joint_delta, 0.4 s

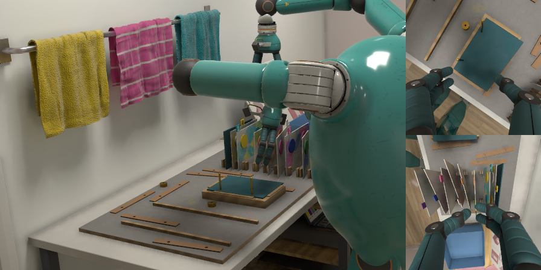R joints 117 58 -95 84 -66 85 -148, 516 -178 304, 4 1 -100, 97 26 4, 7, tips 0 -13 145, 12 12 146, -12 12 146. L joints 95 35 -81 120 -96 99 59, 334 64 136, 13 26 -96, 72 -69 -9, 73, tips 0 46 146, 12 -44 146, -12 -44 146. Torso joints 483. Base. Camera -787 1270 655, 72 -64 -26, -67 -73 -7

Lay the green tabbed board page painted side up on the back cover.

R420485472546429380536502t500499500i500501500m500501500 L511318449271619506753501t500499499i500500500m500500500
